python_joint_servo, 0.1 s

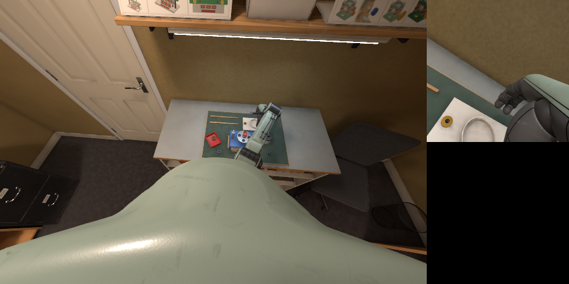R joints 29 34 58 14 -58 -23, 735 -291 102, 0 0 -100, 99 -17 0, 92, tips 19 0 149, 31 112 150, 8 112 150, -13 48 80. Torso joints 833. Camera 95 2 915, 47 2 -88, 4 -100 0
arm.servo_j([0.501, 0.602, 1.012, 0.242, -1.008, -0.399])
arm.gripper.move(0.092)
arm.move_thumb(0.019, 0.000, 0.149)
arm.move_index(0.031, 0.112, 0.150)
arm.move_middle(0.008, 0.112, 0.150)
arm.move_ring(-0.013, 0.048, 0.080)
torso.move(0.833)

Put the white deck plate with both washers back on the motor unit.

arm.servo_j([0.517, 0.661, 0.823, 0.330, -0.901, -0.547])
arm.move_index(0.031, 0.111, 0.150)
arm.move_middle(0.008, 0.111, 0.150)
